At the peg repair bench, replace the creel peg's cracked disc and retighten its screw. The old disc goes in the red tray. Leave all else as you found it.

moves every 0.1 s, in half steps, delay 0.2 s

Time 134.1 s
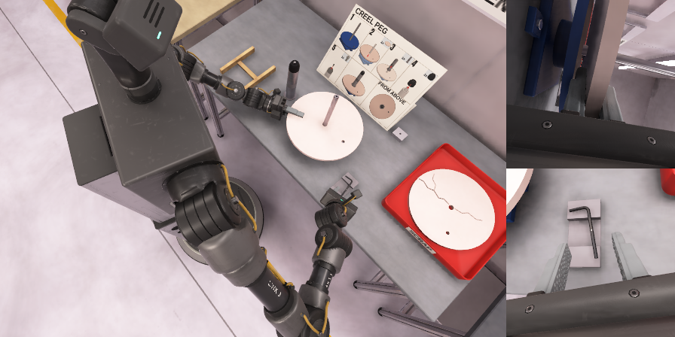C570 R575753318544572554577500437050e523693220 L543752399592505461504400498021e423720440

L496500501
L493500502
L489500503
L481498506
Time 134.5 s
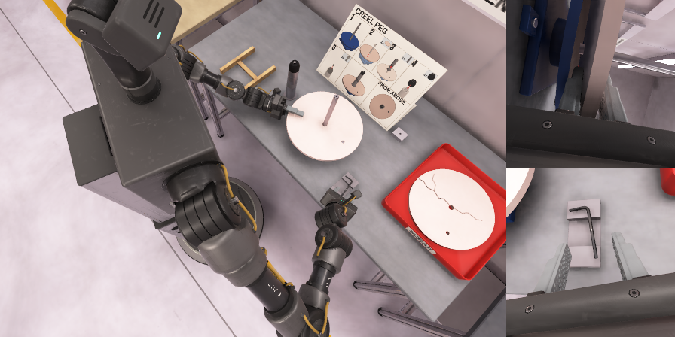C570 R575753318544572554577500437050e523693220 L543752399592503461503400498019e423720440

L475498511
L470498514
L470500514
L475502511
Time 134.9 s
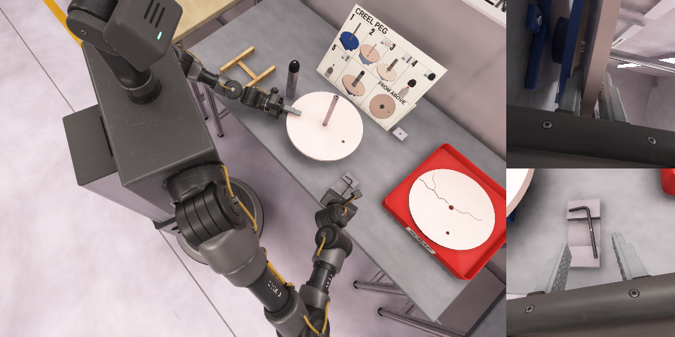C570 R575753318544572554577500437050e523693220 L539752400592503460503400499019e419719441

L483504507499500497500
L491508503
L496512501499500497500
L497512501499500497500
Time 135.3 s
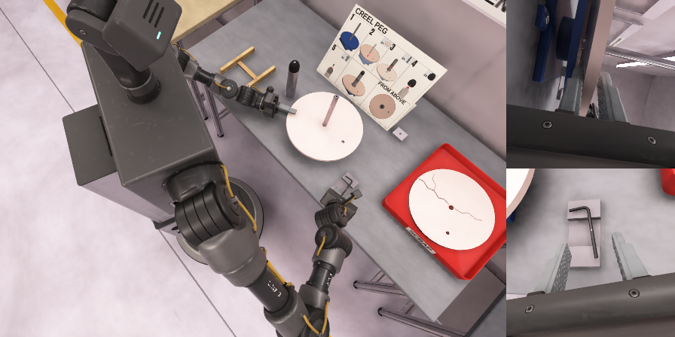C570 R575753318544572554577500437050e523693220 L535753402592502460502400499019e417719442

L497512501499500497500
L497508501499500497500
L498504499
L500504500
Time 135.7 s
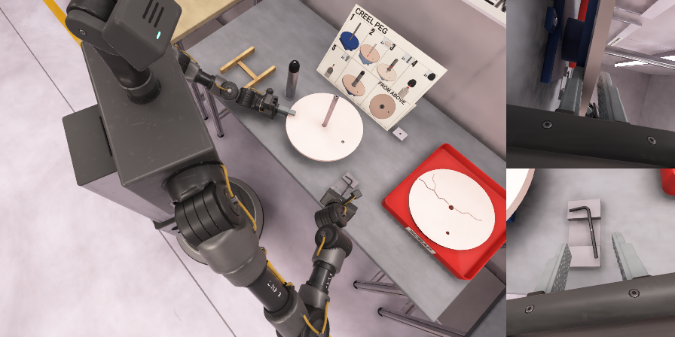C570 R575753318544572554577500437050e523693220 L535755402592500460500400500018e417720440

L500502500
hold
hold
hold
hold
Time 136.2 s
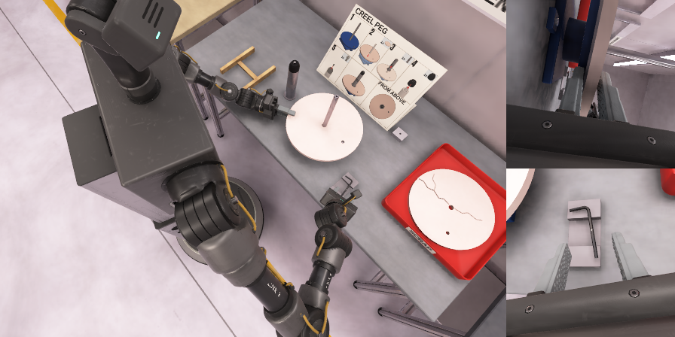C570 R575753318544572554577500437050e523693220 L535756402592500460500400500018e417720440

L500502500
L502504501
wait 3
L493498502500500500512
L487496506
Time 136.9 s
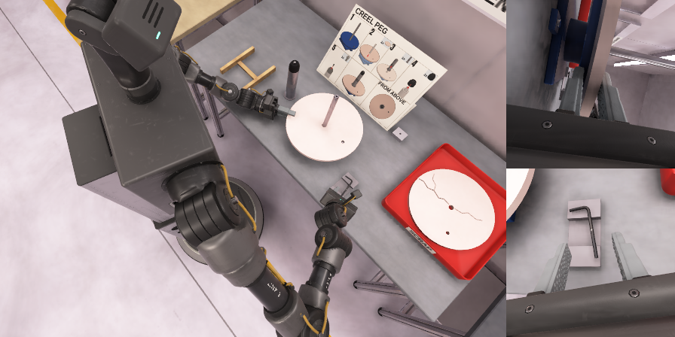C570 R575753318544572554577500437050e523693220 L535756402592500460500400500018e418720440

L482496509
L478498510
L466498514
L456490519504500501530
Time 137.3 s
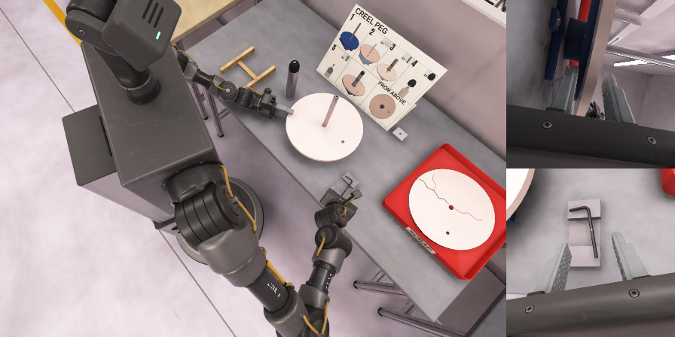C570 R575753318544572554577500437050e523693220 L532756403592500460500400500030e414719441

L458460518518504510500
L468424513534508519500
L477400507544512527500
L481392506548514528500
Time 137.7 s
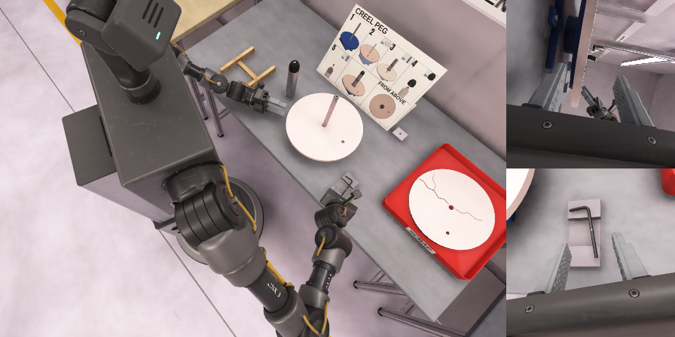C570 R575753318544572554577500437050e523693220 L524748407590512459507401488060e406711452

L481388506548514528500
L481392506548514528500
L486408510544514527500
L491428514536512524500
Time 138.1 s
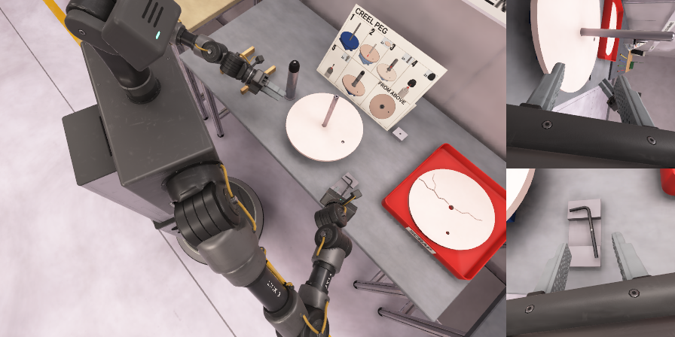C570 R575753318544572554577500437050e523693220 L519725408581544460524414454060e410694471

L498444518532512525500
L507458525531512529500
L514468534529512533500
L524480543529514539500e634402510
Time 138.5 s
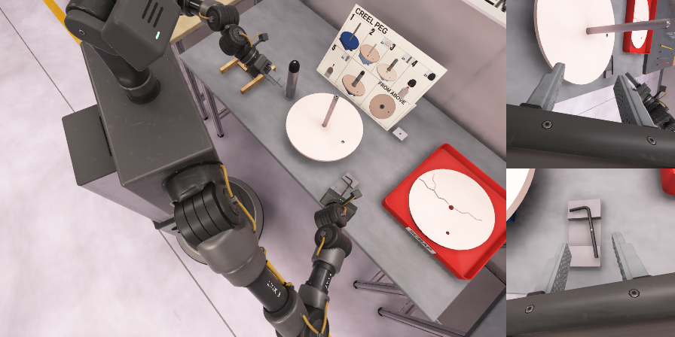C570 R575753318544572554577500437050e523693220 L518712412568566468532434432060e431677482

L533492553531518548500e632388501
L539500561533520553500e630378488
L540504565533518553500e622380472
L538502565531518552500e615388457
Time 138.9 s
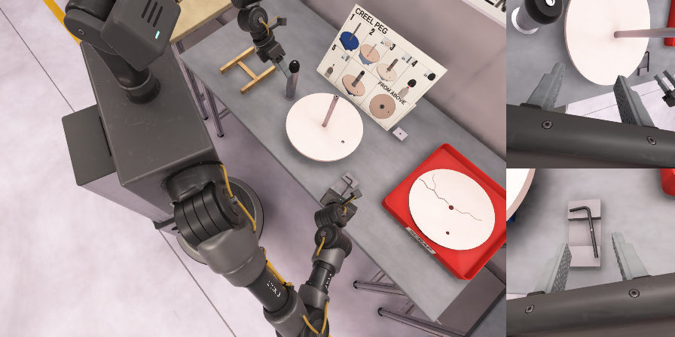C570 R575753318544572554577500437050e523693220 L524710422541589478538462416060e457655482

L537498562530518550500e611396443
L529496552525514540500e591416441
Re506498500 L520496536519508527500e565442450
L512496521512504516500e540466467
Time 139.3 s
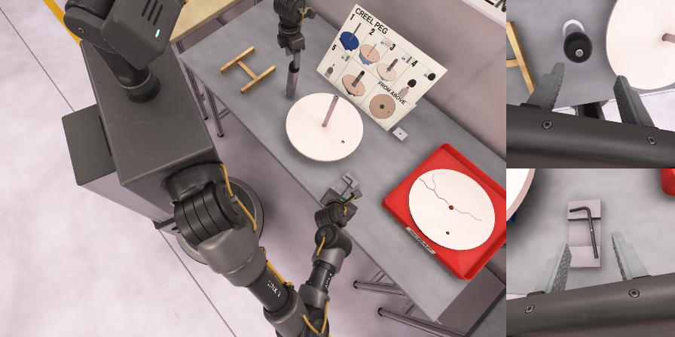C570 R575753318544572554577500437050e523693220 L532710435508600495535493407060e478634473

Le518488485
hold
hold
L500502500
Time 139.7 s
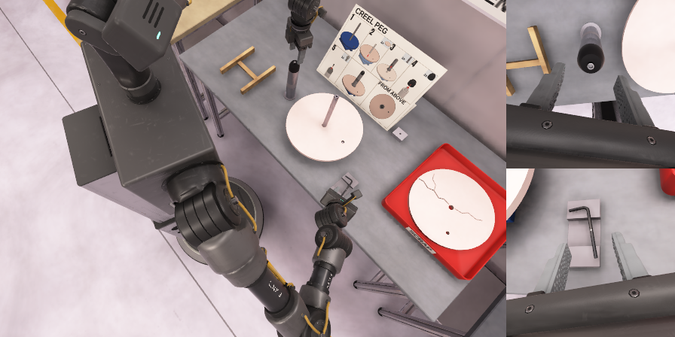C570 R575753318544572554577500437050e524692220 L533710438500600500534500406060e483630468

L501518498e503498497
L501540498e503502499
L501562498e509510492
L500576500e511516491
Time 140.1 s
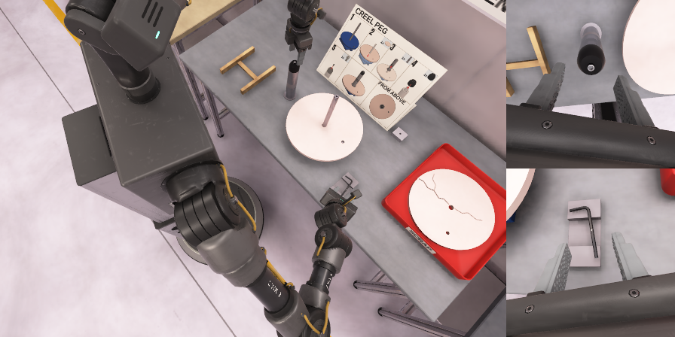C570 R575753318544572554577500437050e524692220 L533714438500600500534500406060e484630468

L500580500e512528489
L499576502e507538492
L500558500
L500536500
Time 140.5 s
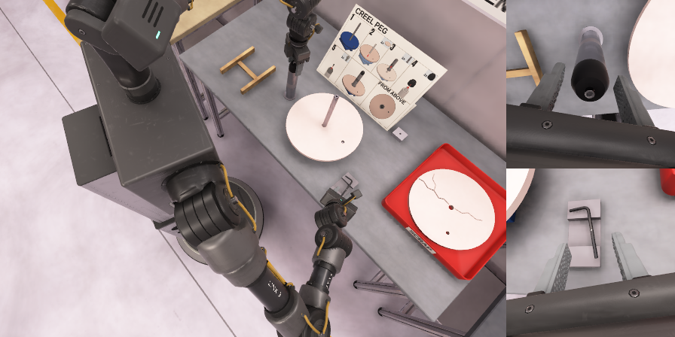C570 R575753318544572554577500437050e524692220 L533730438500600500534500406060e486636466

L498516499
L498506499
hold
L500500500500500500460
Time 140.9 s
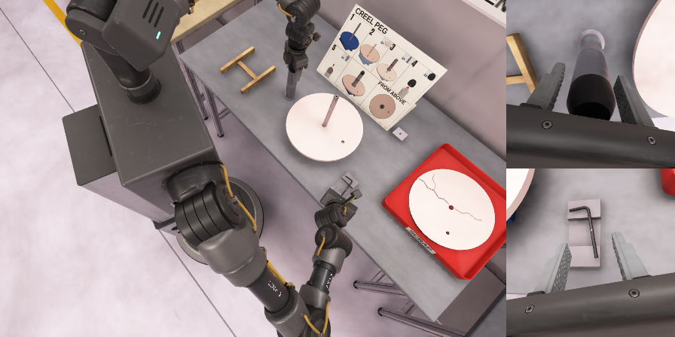C570 R575753318544572554577500437050e524692220 L533735438500600500534500406060e486639466

L500498500500500500460
L500498500500500500460
L500498500500500500460
L500498500500500500490
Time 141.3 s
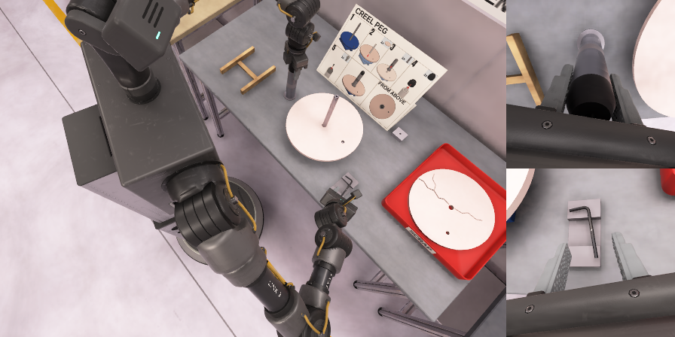C570 R575753318544572554577500437050e524692220 L533735438500600500534500406041e486639466

L500498500500500500490
L500498500500500500490
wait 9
L500490500
L500478500
L501450496
L502424494
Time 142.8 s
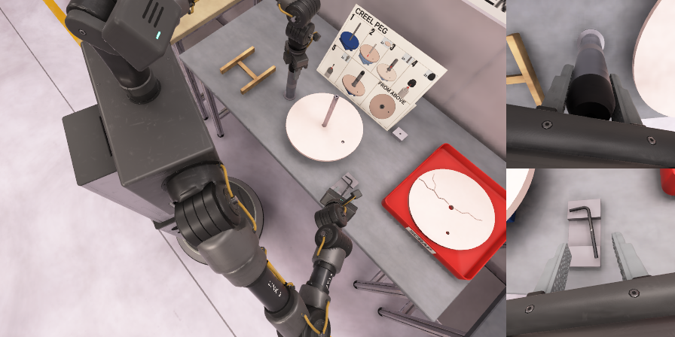C570 R575753318544572554577500437050e524692220 L533734438500600500534500406041e486638466

L506394489e496416499
L506380487e497396491
L509370486e495386482
L507372485e490392478
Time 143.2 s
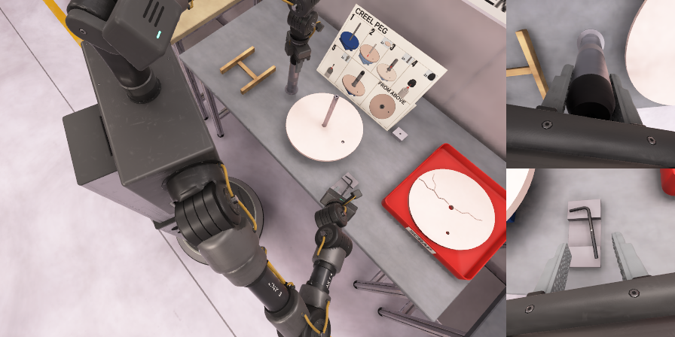C570 R575753318544572554577500437050e524692220 L534717437500600500534500406041e486623465

L509372484e488394471
L509374486e486400466
L512378483e484400457
L514386477e488412454
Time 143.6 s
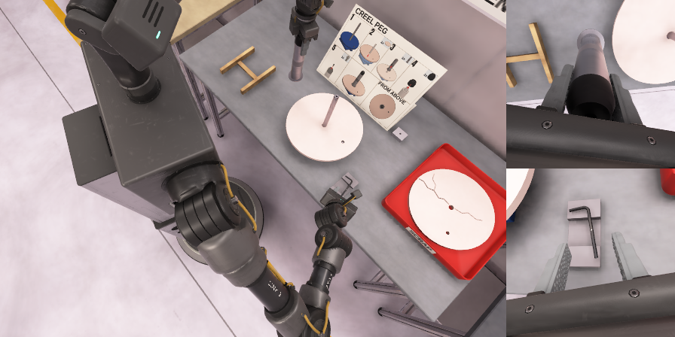C570 R575753318544572554577500437050e524692220 L536691433500600500534500406041e483601459

L525402462e502434448
L534422448e517448436
L546448431e530458419
L555466415e544474411
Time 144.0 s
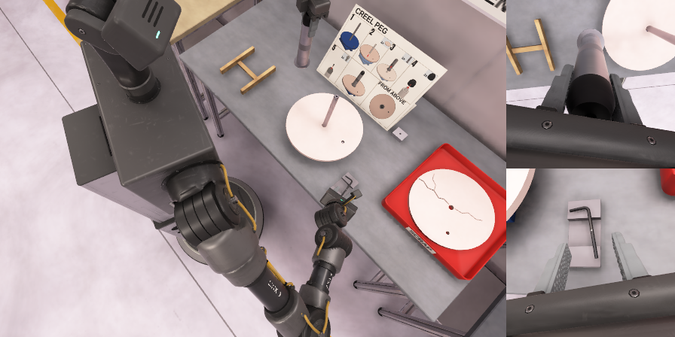C570 R575753318544572554577500437050e524692220 L540669427500600500534500406041e484586448

L563480403e554494404
L565490397e557506396
L566494393e554514385
L564494399e547518383
